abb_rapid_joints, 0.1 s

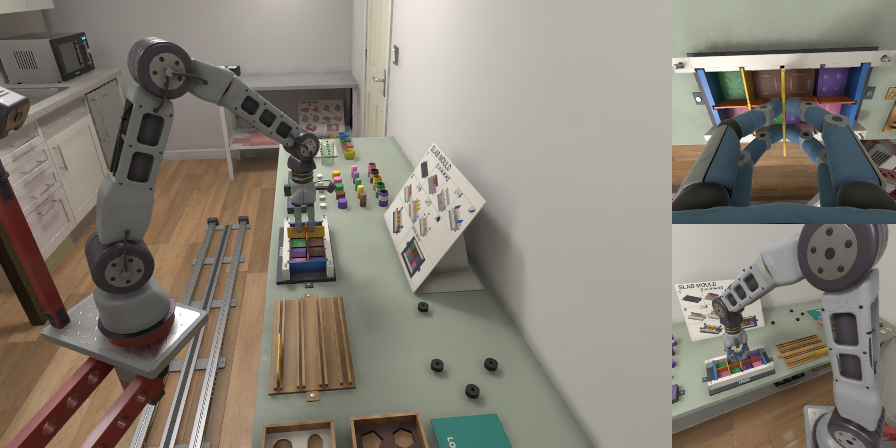R joints 34 19 113 -1 49 120, 710 -274 94, -1 0 -100, -90 -43 1, 0, tips 18 -7 146, 18 7 146, -18 7 146, -18 -7 146. Torso joints 296. Base. Camera -228 -739 708, 80 32 -50, 36 -93 -1
MoveAbsJ [34.4,18.8,112.8,-0.6,48.6,120.2], vmax, fine, tool0;
g_MoveTo 0.0;
Set_thumb [18.0,-6.8,145.9];
Set_index [18.4,7.4,146.0];
Set_middle [-18.4,7.1,146.0];
Set_ring [-18.4,-7.0,146.2];
Set_torso [295.6];
Set_base [0.0,0.0,0.0];

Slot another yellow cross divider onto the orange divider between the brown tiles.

MoveAbsJ [34.5,18.9,113.2,-0.2,47.8,119.7], vmax, fine, tool0;
g_MoveTo 0.4;
Set_thumb [18.0,8.2,137.8];
Set_index [18.4,-15.3,133.3];
Set_middle [-18.4,-15.4,133.3];
Set_ring [-18.4,16.2,133.5];
Set_base [0.0,-0.1,0.0];
